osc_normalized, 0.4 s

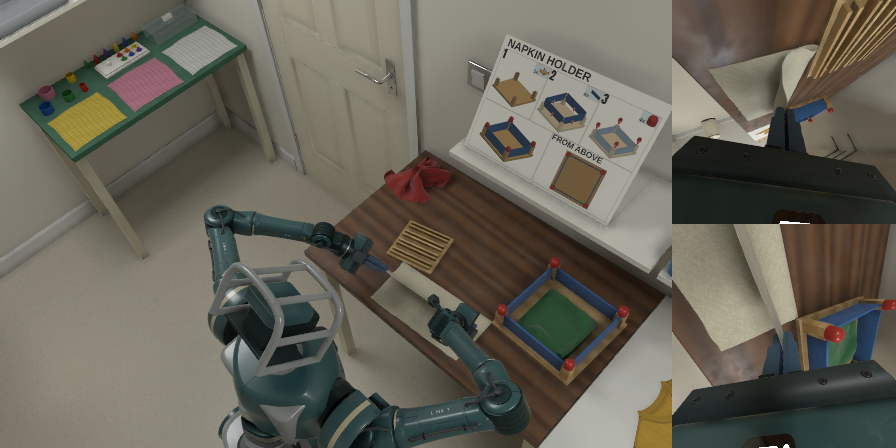R 491 -167 842, 55 1 -84, 84 3 55, 2. L 464 138 851, 41 -69 -59, 84 3 54, 2. Base. Camera -168 -657 2369, 33 53 -78, 73 -67 -14

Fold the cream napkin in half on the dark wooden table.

[-0.122, -0.008, -0.122, 0.000, -0.072, 0.008, 1.00, -0.144, -0.007, -0.122, 0.003, -0.077, 0.003, 1.00, 0.000, 0.000, 0.000]
